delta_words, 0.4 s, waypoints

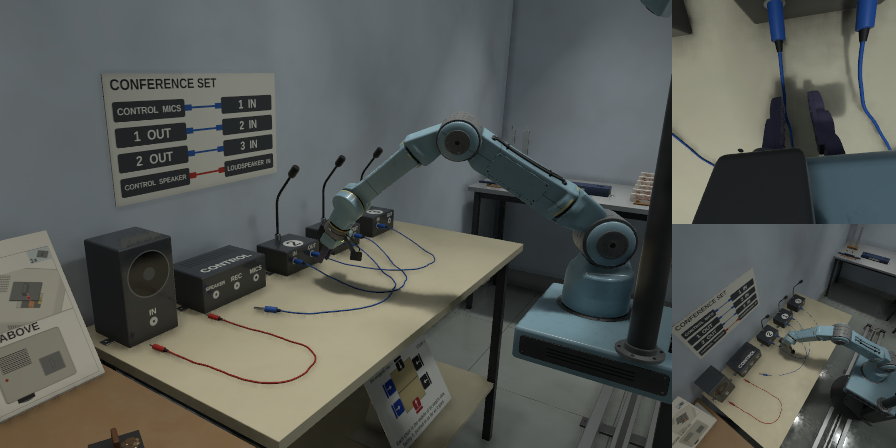R -38 499 1406, -42 88 23, 50 0 87, 24. Base. Camera 568, 0 27 96, 100 0 0

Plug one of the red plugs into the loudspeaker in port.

R right 0 tipaway 0 B500573500
